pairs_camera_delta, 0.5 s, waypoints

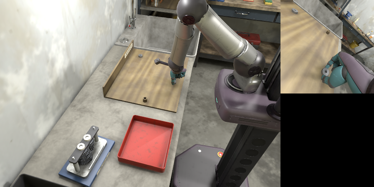R 196 -73 1278, -1 73 68, 36 -63 69, 12, tips 15 28 124, 15 66 125, 6 44 72, -10 40 64, -21 39 58. Base. Camera 1697, 1 -73 -68

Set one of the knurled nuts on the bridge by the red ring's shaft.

position x=+0 y=-17 z=-17 grip=-12 thumb thumb_x=+1 thumb_y=+10 thumb_z=-3 index index_x=+1 index_y=-9 index_z=-3 middle middle_x=+0 middle_y=+0 middle_z=-5 ring ring_x=+0 ring_y=+0 ring_z=-5 little little_x=+0 little_y=+0 little_z=-4 | base forward=+0 left=+0 turn_left=+0.0
